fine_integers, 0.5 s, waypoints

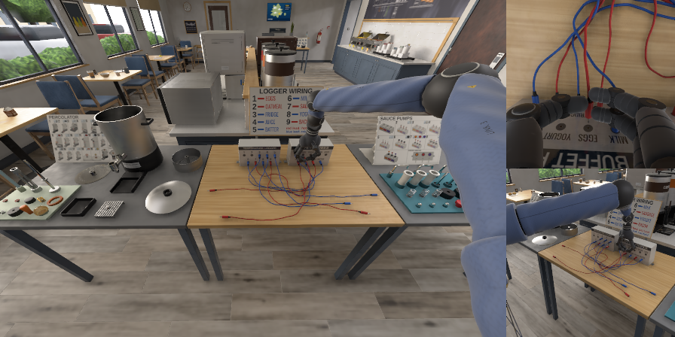R 964 -303 88, 5 0 -100, -1 100 0, 2, tips 0 -15 159, 15 6 161, -15 12 161. Base. Camera 144 -5 710, 77 0 -64, 0 -100 0
96354,-30329,8821,-184,30882,-19,174,0,-1518,15934,1517,642,16090,-1517,1169,16083,0,0,0

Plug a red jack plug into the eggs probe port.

96772,-30305,8740,-198,30515,11,0,0,132,14885,1517,-763,15187,-1517,-281,15283,-1,-1,1
